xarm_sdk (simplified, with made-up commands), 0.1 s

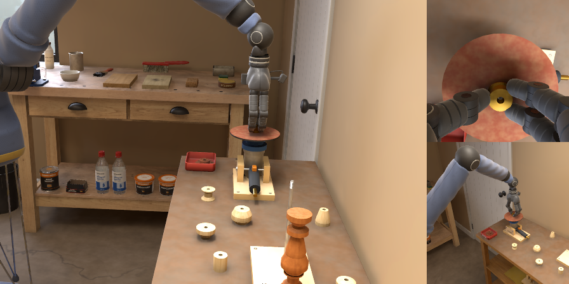R 490 -890 1054, 0 -1 -100, -78 -63 0, 16, tips 0 -19 176, 15 19 178, -15 19 178. Base. Camera -796 -1696 1504, 76 57 -32, 61 -79 4
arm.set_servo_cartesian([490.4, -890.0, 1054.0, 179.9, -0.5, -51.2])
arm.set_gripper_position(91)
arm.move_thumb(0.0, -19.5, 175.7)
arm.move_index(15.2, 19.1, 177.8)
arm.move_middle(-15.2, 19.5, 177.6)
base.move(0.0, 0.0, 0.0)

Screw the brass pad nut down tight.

arm.set_servo_cartesian([490.9, -890.4, 1053.1, 180.3, -0.2, -78.2])
arm.set_gripper_position(10)
arm.move_thumb(0.0, -1.4, 167.6)
arm.move_index(15.2, 3.4, 171.8)
arm.move_middle(-15.2, 3.8, 171.6)
